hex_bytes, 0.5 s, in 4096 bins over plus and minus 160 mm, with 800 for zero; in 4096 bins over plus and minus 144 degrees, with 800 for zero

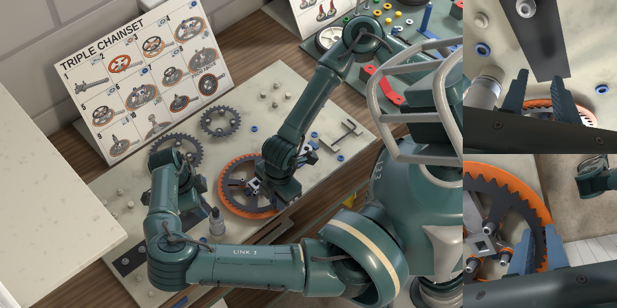R 57 1307 795, 0 100 2, 63 1 -78, 16. L -124 1304 784, 29 96 4, -16 1 99, 30. Base. Camera 1347, -3 81 58, 100 4 0

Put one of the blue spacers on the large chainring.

8018077FD7FE7FF801B907F98297FB800808807BA4800800800
